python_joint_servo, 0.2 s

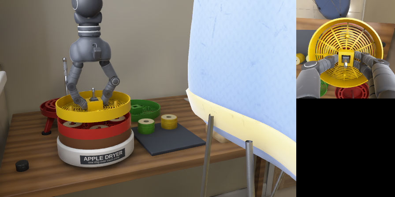R joints 101 3 -112 104 -67 6 107, 624 165 166, 0 0 -100, 13 99 0, 38, tips 0 -30 176, 15 30 178, -15 30 178. Torso joints 768. Base. Camera -141 389 400, 85 -44 -28, -46 -89 0
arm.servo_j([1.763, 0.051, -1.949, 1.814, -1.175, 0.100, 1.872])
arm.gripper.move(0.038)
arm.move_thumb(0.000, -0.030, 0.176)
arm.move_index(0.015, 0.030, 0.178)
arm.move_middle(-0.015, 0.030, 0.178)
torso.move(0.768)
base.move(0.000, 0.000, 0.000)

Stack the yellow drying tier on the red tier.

arm.servo_j([1.746, 0.050, -1.958, 1.808, -1.168, 0.082, 1.868])
arm.gripper.move(0.023)
arm.move_thumb(0.000, -0.018, 0.172)
arm.move_index(0.015, 0.022, 0.175)
arm.move_middle(-0.015, 0.021, 0.175)
